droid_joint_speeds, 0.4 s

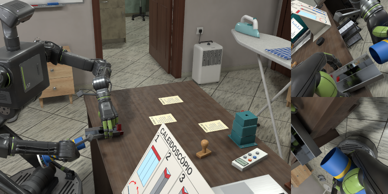R joints 60 59 -82 92 129 -74 59, 352 -165 -10, -64 77 -3, 24 16 -96, 14, tips 16 32 122, 21 61 123, 4 61 122, -12 59 119, -27 72 109. L joints 71 15 -76 91 59 -62 20, 500 -87 27, 3 -3 -100, -58 81 -4, 68, tips 15 -4 124, 24 -87 125, 6 -87 125, -10 -41 65, -21 -39 59. Torso joints 287. Base. Camera 990 -1218 796, -23 87 -44, 97 26 0

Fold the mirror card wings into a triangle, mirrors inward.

[0.00, 0.00, 0.00, 0.00, 0.00, 0.00, 0.00, 1.00, 0.000, 0.000, 0.000, 0.000, 0.000, 0.000, 0.000, 0.000, 0.000, 0.000, 0.000, 0.000, 0.000, 0.000, 0.000, 0.10, -0.13, -0.02, -0.19, 0.15, -0.18, -0.08, 0.33, 0.000, -0.004, -0.002, 0.000, 0.000, 0.000, 0.000, 0.000, 0.000, 0.000, 0.000, 0.000, 0.000, 0.000, 0.000, 0.000, 0.000, 0.000, 0.000]
